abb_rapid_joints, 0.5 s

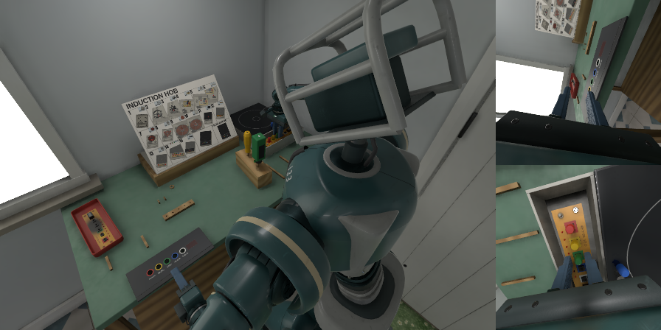R joints 87 64 -99 78 92 -77 -66, 495 -443 808, 1 1 -100, 99 -17 1, 24. L joints -12 88 -67 133 -83 -69 43, 302 304 808, 98 -16 -14, -14 3 -99, 30. Torso joints 314. Base. Camera -58 385 1488, 50 -55 -67, -76 -65 -3
T_ROB_R: MoveAbsJ [87.2,63.9,-99.5,78.4,91.5,-77.4,-65.9], vmax, fine, tool0;
T_ROB_R: g_MoveTo 23.8;
T_ROB_L: MoveAbsJ [-12.0,87.7,-66.6,133.4,-83.1,-68.8,43.1], vmax, fine, tool0;
T_ROB_L: g_MoveTo 29.8;
Set_torso [313.8];
Set_base [0.0,0.0,0.0];

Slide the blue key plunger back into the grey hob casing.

T_ROB_R: MoveAbsJ [89.6,58.2,-96.6,65.1,93.1,-83.0,-73.6], vmax, fine, tool0;
Set_base [0.0,0.1,0.0];
